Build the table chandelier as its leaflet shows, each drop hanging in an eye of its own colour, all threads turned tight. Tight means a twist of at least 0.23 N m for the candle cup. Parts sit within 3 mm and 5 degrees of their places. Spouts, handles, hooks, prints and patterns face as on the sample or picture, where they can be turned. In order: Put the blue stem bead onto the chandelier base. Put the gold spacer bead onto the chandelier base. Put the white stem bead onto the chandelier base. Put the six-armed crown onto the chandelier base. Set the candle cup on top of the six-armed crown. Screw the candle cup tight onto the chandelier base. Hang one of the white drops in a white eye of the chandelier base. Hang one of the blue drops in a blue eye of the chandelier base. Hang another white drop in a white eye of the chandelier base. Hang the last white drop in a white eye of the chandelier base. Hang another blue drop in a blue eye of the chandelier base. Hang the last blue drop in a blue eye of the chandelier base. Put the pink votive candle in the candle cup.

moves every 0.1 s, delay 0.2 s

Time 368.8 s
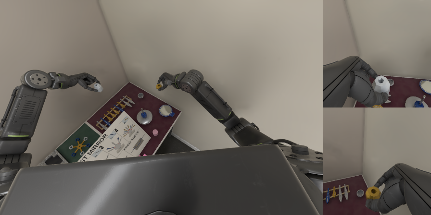C561 R498607341444583499484491598016t514519605i513558605m506537555r492535548l482535544e582606277 L419605338557582494490500401017t512482604i512441605m506462552r491464547l482465542e385589245 E495561

R493512496499500500500
R487524495
R481534494498501500500
R475544492497501499500
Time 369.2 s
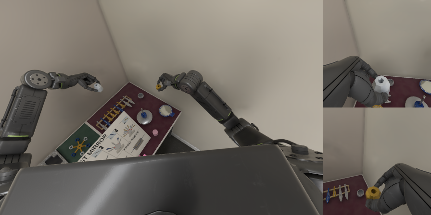C561 R497608341444583499484491598016t514519605i513557605m506537555r492535548l482535544e581606277 L419605338557582494490500401017t512482604i512441605m506462552r491464547l482465542e385589245 E495561

R471550490496501499500
R469554489496501499500t500507498
R469555489496501499500t500509498i501492498m500500499
R470552489496501500500t500510498i501490498r500501499l500500499
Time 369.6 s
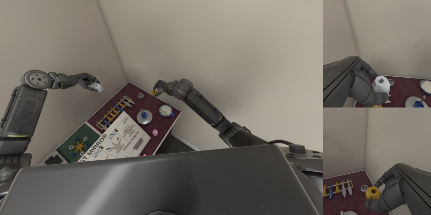C561 R491619339444583497484493599016t514519605i513557605m506537555r492535548l482535544e575610273 L419605338557582494490500401017t512482604i512441605m506462552r491464547l482465542e385589245 E495561

R473548490497501500500t500511497i501488497m500501498
R478539492t501513497i502487496
R484529494499500500500t501515497i502486496
R491517496
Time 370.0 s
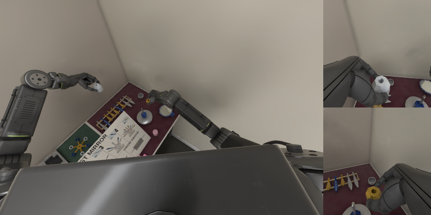C561 R480637336445583493485498599015t513520604i513557605m506537554r492536548l481535543e567615269 L419605338557582494490500401017t512482604i512441605m506462552r491464547l482465542e385589245 E495561

R496508497t501512497i501489497
Rt501508498i501493498
Rt500506499i500495499
Rm500499501l501500501
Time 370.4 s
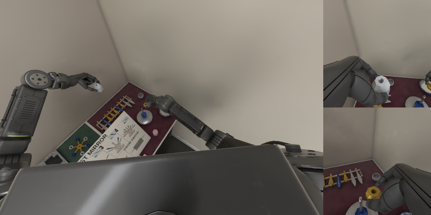C561 R476645335445583492485499599015t513520605i513557605m506538553r492536547l481535543e563616267 L419605338557582494490500401017t512482604i512441605m506462552r491464547l482465542e385589245 E495561

Ri501494499r500499501
R500499499m500499502
R495501499501500500500
R489503498503500500500
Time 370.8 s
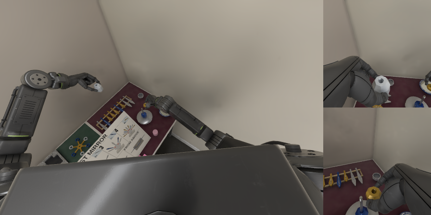C561 R476645335445583492485499599016t513519605i512558605m506538553r492536547l482535543e563616267 L419605338557582494490500401017t512482604i512441605m506462552r491464547l482465542e385589245 E495561

R484505496504500500500
R481507495505500500500
R484509495505500500500
R489511496505500501500e491502496
